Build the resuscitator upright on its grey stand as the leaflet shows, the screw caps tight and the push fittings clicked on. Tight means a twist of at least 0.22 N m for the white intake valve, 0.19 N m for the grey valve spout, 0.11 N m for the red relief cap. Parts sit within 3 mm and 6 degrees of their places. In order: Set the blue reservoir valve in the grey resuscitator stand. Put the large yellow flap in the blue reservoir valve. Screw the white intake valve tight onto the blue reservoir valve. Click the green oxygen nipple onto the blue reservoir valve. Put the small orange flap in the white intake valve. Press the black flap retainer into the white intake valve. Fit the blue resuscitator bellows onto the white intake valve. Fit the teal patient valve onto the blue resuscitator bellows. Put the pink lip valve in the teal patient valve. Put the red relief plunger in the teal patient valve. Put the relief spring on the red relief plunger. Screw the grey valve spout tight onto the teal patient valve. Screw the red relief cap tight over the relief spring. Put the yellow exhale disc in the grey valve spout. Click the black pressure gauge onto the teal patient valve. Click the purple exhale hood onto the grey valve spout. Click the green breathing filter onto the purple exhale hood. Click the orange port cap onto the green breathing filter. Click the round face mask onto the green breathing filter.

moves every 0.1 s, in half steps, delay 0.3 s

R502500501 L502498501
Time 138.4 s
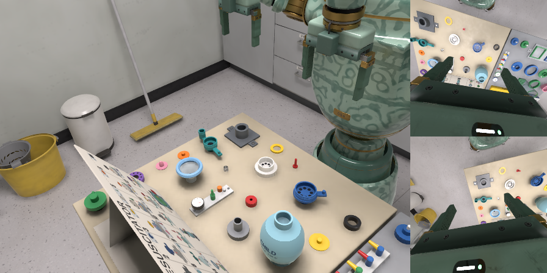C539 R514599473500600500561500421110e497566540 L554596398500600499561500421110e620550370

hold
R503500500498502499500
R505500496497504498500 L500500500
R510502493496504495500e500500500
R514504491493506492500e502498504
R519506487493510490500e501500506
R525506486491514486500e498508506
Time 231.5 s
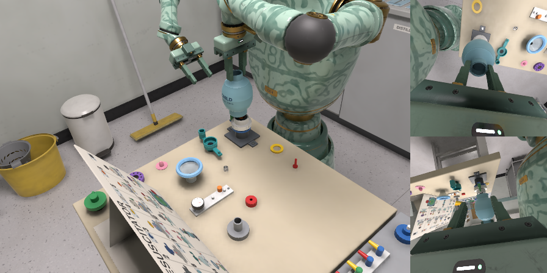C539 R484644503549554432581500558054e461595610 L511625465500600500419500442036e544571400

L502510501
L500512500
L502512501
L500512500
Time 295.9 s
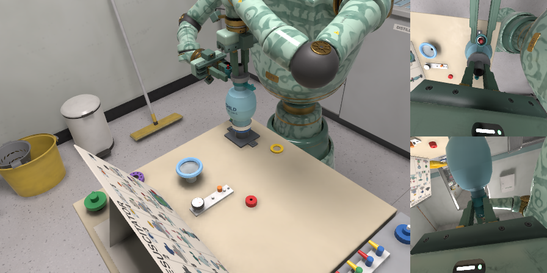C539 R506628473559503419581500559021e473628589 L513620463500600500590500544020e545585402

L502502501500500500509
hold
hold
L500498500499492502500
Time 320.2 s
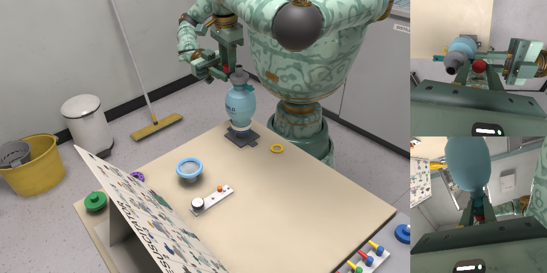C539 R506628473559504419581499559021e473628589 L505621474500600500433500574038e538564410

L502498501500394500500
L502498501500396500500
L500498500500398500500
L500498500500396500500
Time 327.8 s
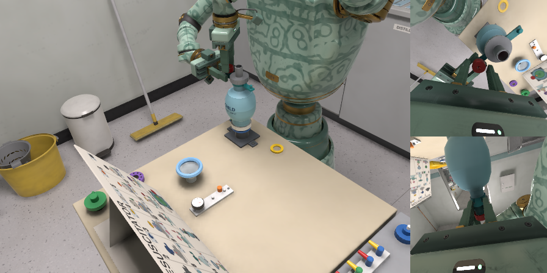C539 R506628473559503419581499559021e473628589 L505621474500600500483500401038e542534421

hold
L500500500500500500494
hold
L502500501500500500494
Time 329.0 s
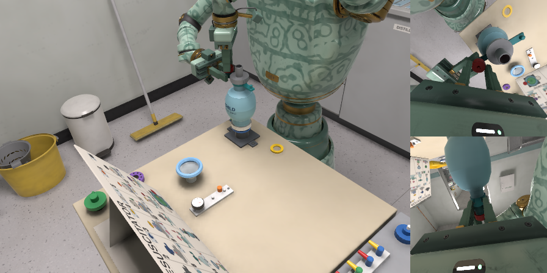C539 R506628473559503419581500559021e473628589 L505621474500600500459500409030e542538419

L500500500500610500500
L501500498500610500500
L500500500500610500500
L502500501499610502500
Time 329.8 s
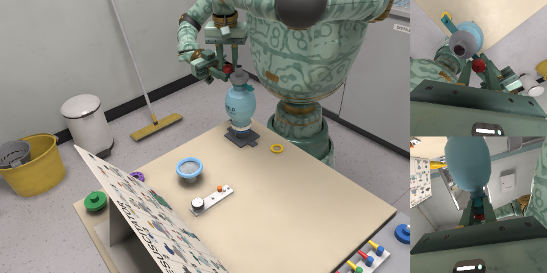C539 R506628473559503419581499559021e473628589 L505621474500600500412500547030e538559411

L502498501500610500500e494554498
L502498501500610500500
L500500500500610500500
L500498500500610500500
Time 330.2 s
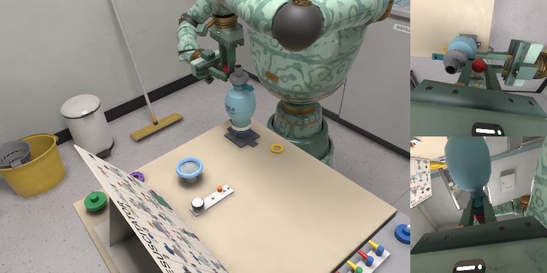C539 R506628473559503419581499559021e473628589 L505621474500600500473500596030e537569410

L500498500500610500500
L502498501502604501500e496548509
L502498501500580503500
L500498503500552500500
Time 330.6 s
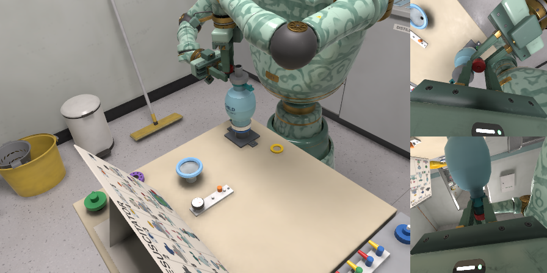C539 R506628473559503419581499559021e473628589 L505621474501600500553500585030e536579411

L500498503500534500500
L502498501500524500500
hold
hold
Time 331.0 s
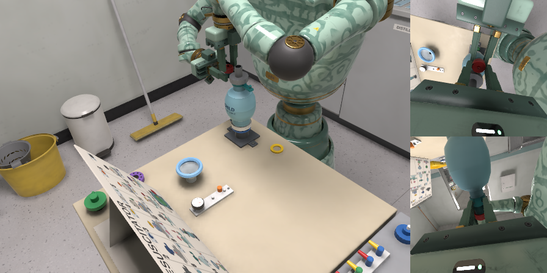C539 R506628473559503419581499559021e473628589 L505621474500600500585500553030e536585412

hold
R500500500500500500521 L502500501500502500510
L502500501500502500508
hold
hold
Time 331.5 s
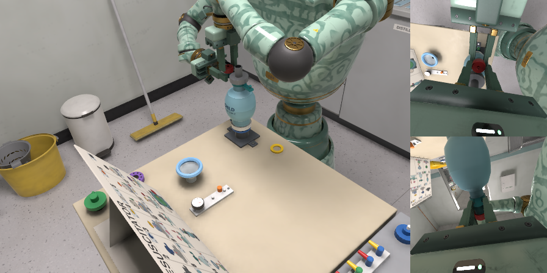C539 R506628473559503419581499559021e473628589 L505621474500600500586500551030e536585412

R498498506 L500492500
R490498517 L500478500
R479498532 L510458493500490500500
R469498546 L528436478500474500500
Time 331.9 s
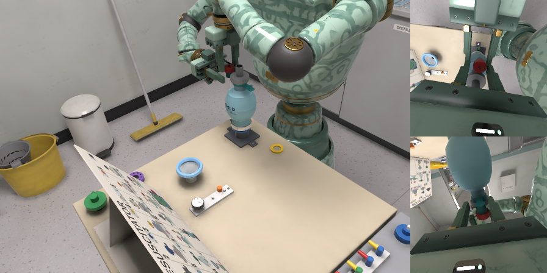C539 R506628473559503419581499559042e473628590 L505621474500600500587500550038e536585412

R460496558499500502524 L548436458500456500516
R457496563e507460555 L567460442500440500500
R466498550 L574498435501430498500
R484498525 L571542436500432497500e586514439
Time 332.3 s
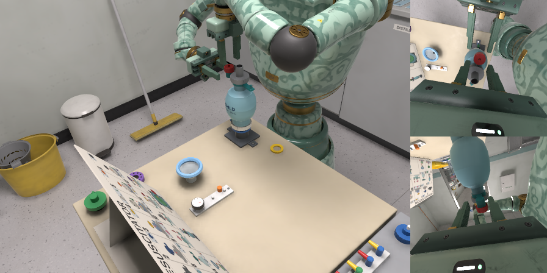C539 R499627483559504419581500559042e474623599 L510609469499600500576501564040e540572406

L563576444500440497500e578550450
L550594455498452499500
L541602463500460500500
L537606470500466500500
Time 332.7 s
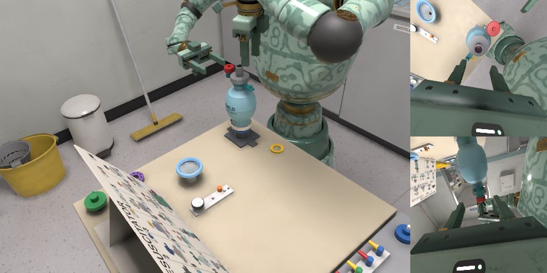C539 R495627490559504419581500559066e475619605 L525616456500600500538500593054e558573394

L534610470500468500500
L532608469500470500500
L528606476500474500500
L519606484499482502500e558576515
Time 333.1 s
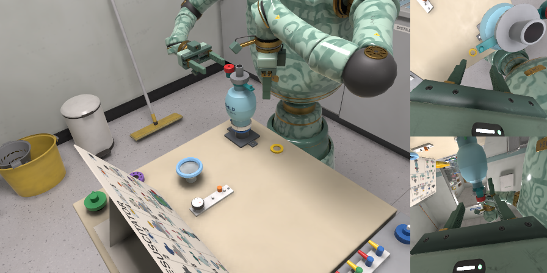C539 R495627489559504419581500559066e475619605 L533639449500600500511500599054e573591389

L509606491499490502500e545574523
L504604495e536564526
L502580497500498500500e525544520
L501538498
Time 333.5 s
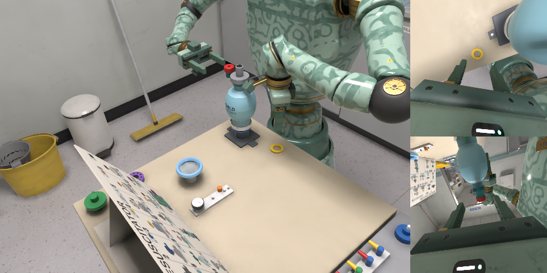C539 R495627489559504419581500559066e475619605 L537663445500600500497500600054e586607392

hold
L499498502499500502500
hold
hold
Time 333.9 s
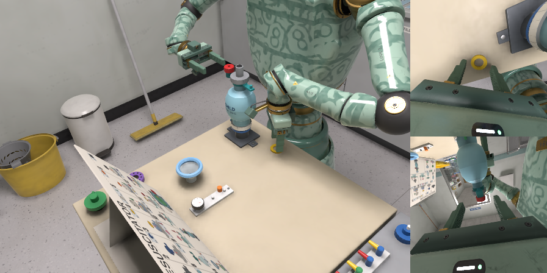C539 R495627489559504419581500559066e475619605 L538673445501600500496500600054e590613395

L502508501500490500500
L505516504502482501500
L505520504502486501500
L502518501
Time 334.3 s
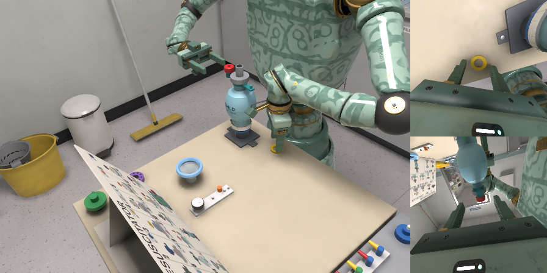C539 R495627489559504419581500559066e475619605 L538673445500600500495500600054e590613395

L500514500
L500506500500500500496
L500502500
L500500500500500500496
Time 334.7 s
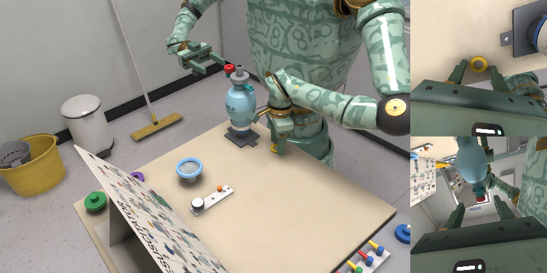C539 R495627489559504419581500559066e475619605 L539678445500600500487500599054e591615396

hold
L500498500500500500496
hold
L500500500500500500496
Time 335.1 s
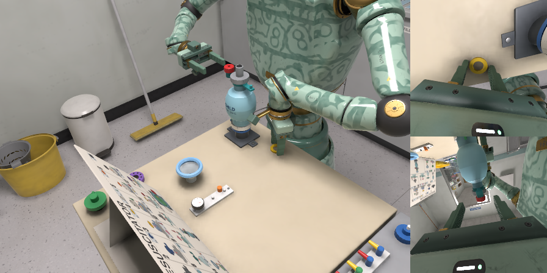C539 R495627489559504419581500559066e475619605 L539678445500600500487500599046e591615396

hold
L500500500500500500496
hold
L500498500500500500496
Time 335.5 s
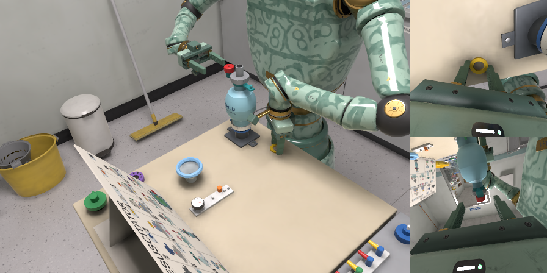C539 R495627489559504419581500559066e475619605 L538678445500600500487500599038e591615396

L502494501
L502482501500500500505
L498446503500502500500
L494408505500504500500
L492384507498504499500
L491376509498504499500
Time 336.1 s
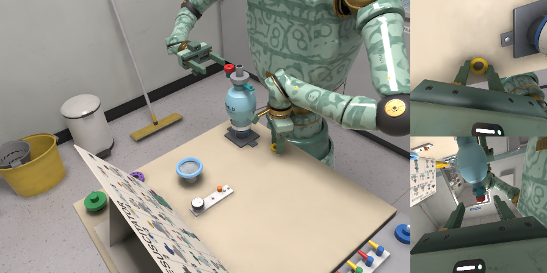C539 R495627489559504419581500559066e475619605 L538673445500600500487500599038e590613395

L486376512500508497500
L480376517500510497500
L477378521501512498500
L476378522501512498500
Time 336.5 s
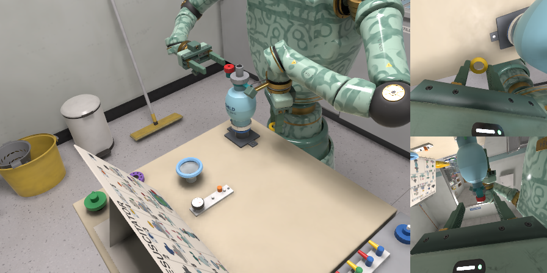C539 R495627489559504419581500559066e475619605 L536647447499600500491500600038e579598390

L468382526501514498500
L458390534500518500500e435414525
L449410542500522500500e430434535
L445438544500524500500e431456541
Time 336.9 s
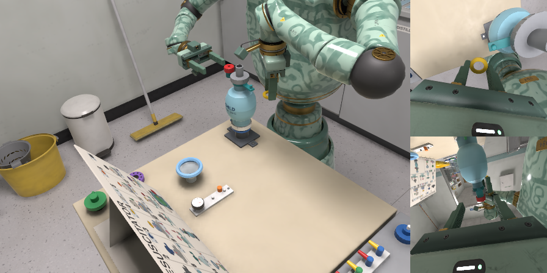C539 R495627489559503419581500559066e475619605 L531625451499600500498500600038e566576390

L450476538500522500500e441486536
L463504530500516500500e456510527
L480512517502510501500
hold
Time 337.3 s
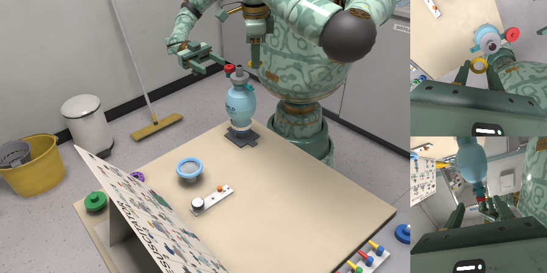C539 R495627490559503419581500559066e475619605 L520609459500600500515500599038e552566398

L500500500
hold
L499500502
L488506503
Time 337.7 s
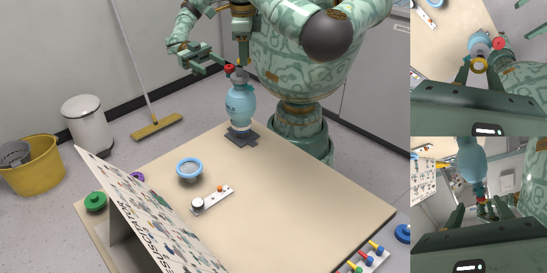C539 R495627489559504419581500559066e475619605 L516610462500600500521500598038e549569399

L480512507498500499500
L484512505
L494510501
L502510501
